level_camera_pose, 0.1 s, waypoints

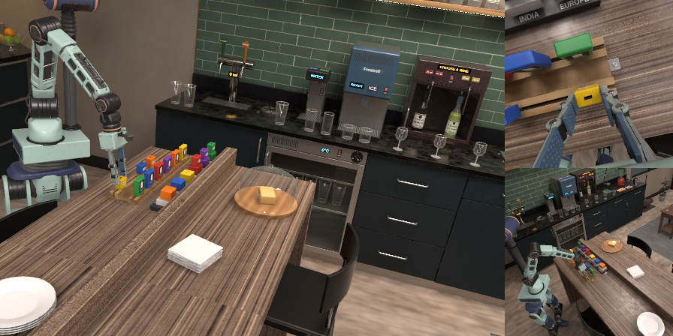R -408 773 1615, 17 98 -5, -27 0 -96, 39. Base. Camera 842, 5 39 92, 99 -12 0
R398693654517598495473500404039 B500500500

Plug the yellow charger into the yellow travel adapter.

R398689654517598495472500404000
